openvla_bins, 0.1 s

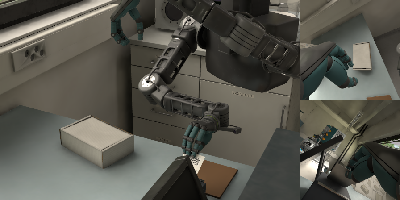R 130 162 1315, -43 82 -37, -31 -52 -80, 0, tips 15 41 123, 20 52 125, 4 52 125, -12 46 120. L -54 -195 1378, 33 88 34, 92 -21 -34, 31, tips 15 -23 124, 21 -70 125, 4 -70 125, -12 -71 122. Base. Camera 859, -1 -90 -43

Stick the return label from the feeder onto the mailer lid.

122 118 129 128 129 128 0 128 128 128 128 128 128 128 128 128 128 128 128 128 128 128 128 128 128 83 128 128 128 128 128 128 128 128 128 128 128 128 128 128 128
